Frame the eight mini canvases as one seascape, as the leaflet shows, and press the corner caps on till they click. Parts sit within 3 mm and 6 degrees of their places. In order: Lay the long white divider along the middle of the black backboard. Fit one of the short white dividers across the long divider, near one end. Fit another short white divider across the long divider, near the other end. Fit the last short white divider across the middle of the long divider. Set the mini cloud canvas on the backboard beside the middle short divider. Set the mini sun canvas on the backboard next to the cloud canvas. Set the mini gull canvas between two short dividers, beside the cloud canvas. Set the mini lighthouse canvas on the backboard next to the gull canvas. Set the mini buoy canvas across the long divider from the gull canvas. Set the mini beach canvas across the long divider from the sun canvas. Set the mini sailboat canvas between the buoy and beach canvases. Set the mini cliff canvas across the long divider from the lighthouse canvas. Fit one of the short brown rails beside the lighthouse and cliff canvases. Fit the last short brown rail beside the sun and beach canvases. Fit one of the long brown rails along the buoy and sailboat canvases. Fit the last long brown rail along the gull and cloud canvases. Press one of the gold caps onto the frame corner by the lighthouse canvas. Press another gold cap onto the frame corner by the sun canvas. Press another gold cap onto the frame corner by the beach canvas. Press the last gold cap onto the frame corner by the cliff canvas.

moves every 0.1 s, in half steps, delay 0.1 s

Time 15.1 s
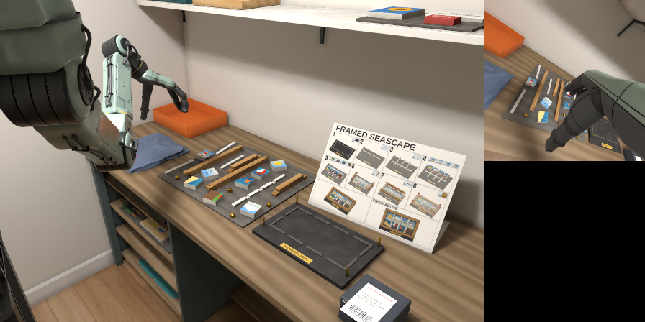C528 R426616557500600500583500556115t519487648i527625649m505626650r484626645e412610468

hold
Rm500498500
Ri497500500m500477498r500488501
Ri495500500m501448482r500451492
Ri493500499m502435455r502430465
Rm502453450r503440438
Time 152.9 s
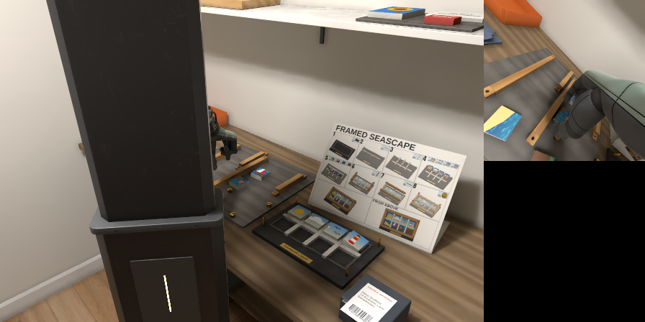C528 R471669561501600499555500584041t520515649i520597650m508552589r487549580e448613449

R397528501501494502500
R412530499
R433532499499496503500
R458530499499496503500
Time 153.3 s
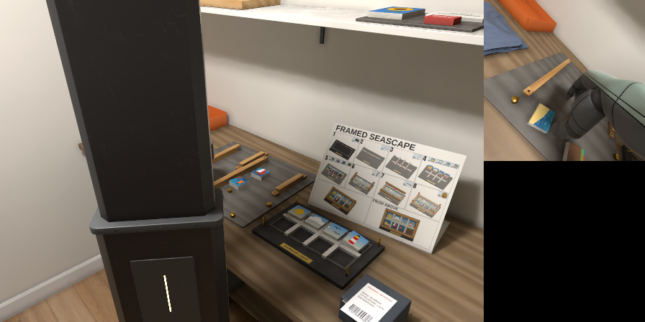C528 R450675562502600500553499585041t520515649i520597650m508552589r487549580e451613448

R478524499
R493512500499498503500
R497504499
R500500500
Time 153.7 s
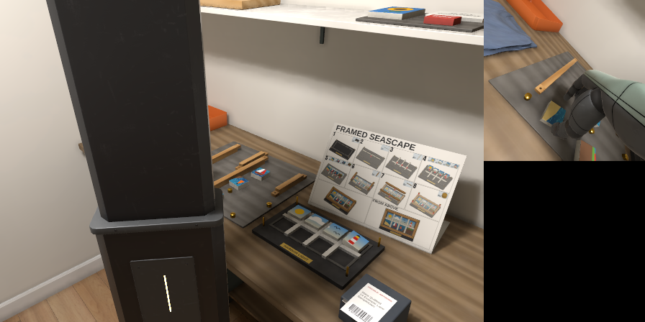C528 R446679562501600500551500586041t520515649i520597650m508552589r487549580e452613449

hold
R502498499
R513492499500498500500
R531482498500494500500
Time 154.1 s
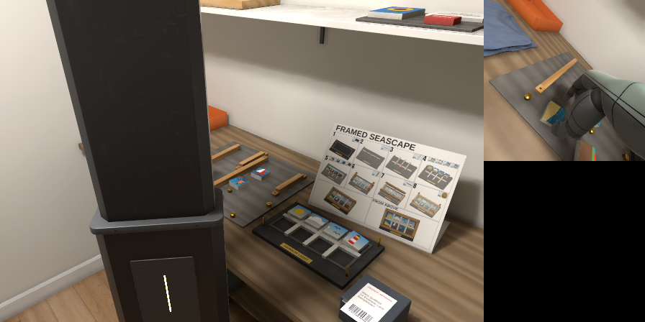C528 R446678561500600500551500586041t520515649i520597650m508552589r487549580e452613449

R557480495500490500500
R577482493498486501500
R585484491498484501500
R584488486500484500500
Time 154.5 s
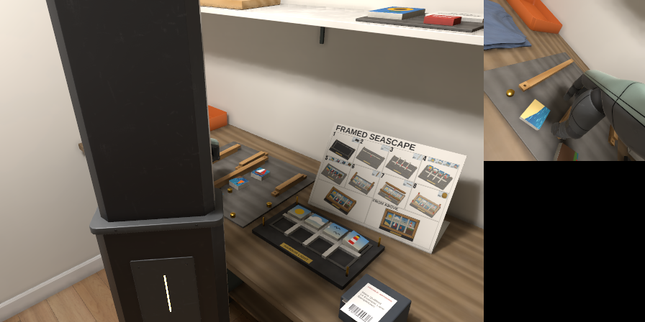C528 R460674560499600499543502590041t520515649i520597650m508552589r487549580e450613446

R581490481499484498500
R580492475499484498500
R580492471497482499500
R577494465497482499500
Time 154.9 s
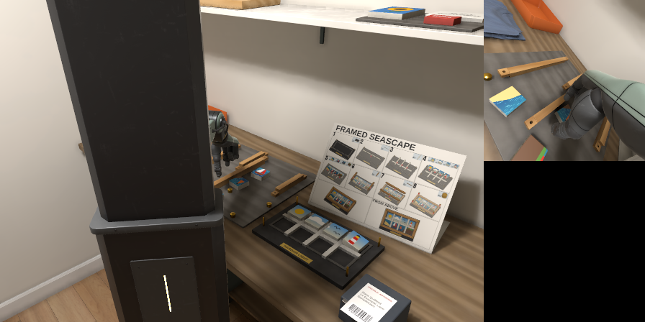C528 R478672556499600498531502595041t520515649i520597650m508552589r487549580e445613445

R576494459497482499500
R572496452497482499500
R569496444496480498500
R567496436495480499500
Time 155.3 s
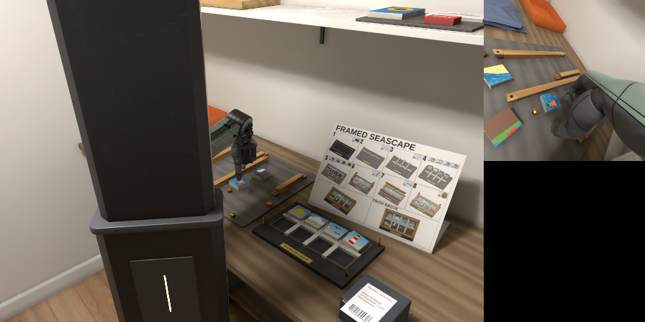C528 R495671546499600497517503599041t520515649i520597650m508552589r487549580e443613449

R564496427495480499500
R562496419495478499500
R561496412493478500500
R557498410491478500500
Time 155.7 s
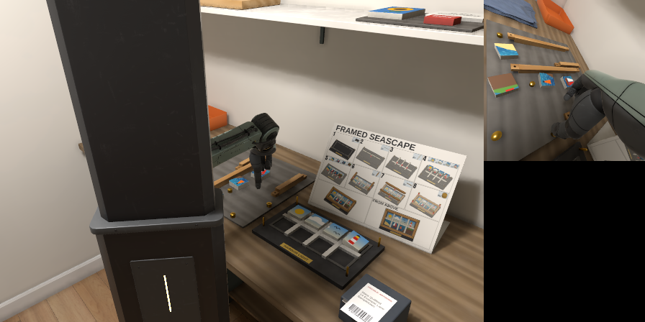C528 R509670529500600495500505600041t520515649i520597650m508552589r487549580e442613453

R559498409491478500500
R560498408491478500500
R566498414490478499500
R573500419490476499500
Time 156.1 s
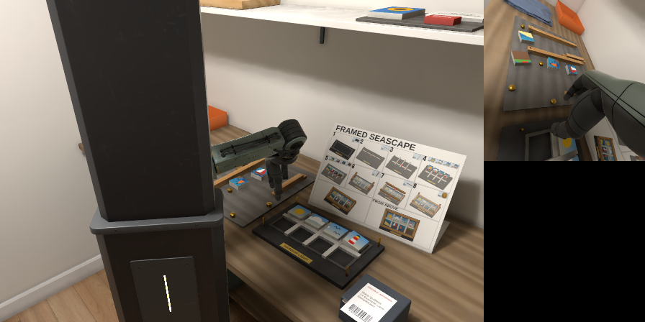C528 R523669509502600492483509598041t520514649i520597650m508552589r487549580e449614458

R580500427490476499500
R589500433490476499500
R594500442492474498500
R595502448492474498500
